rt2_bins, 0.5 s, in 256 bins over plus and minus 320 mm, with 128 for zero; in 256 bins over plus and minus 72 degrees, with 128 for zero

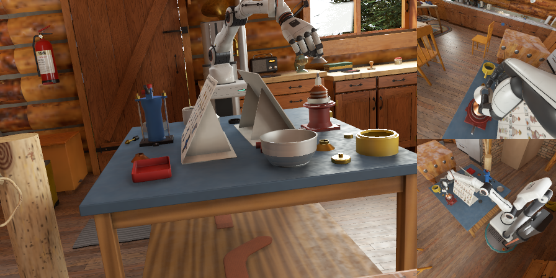R 863 361 1019, -2 40 -92, 100 6 0, 11, tips 24 43 155, 25 88 157, 9 63 95, -15 60 84, -30 58 77. Base. Camera 2360 -86 1097, -97 -2 -23, 1 99 -11

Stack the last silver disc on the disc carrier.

0 127 127 119 128 128 128 255 128 128 128 128 128 128 128 128 127 128 128 128 128 128 128 128 128 128
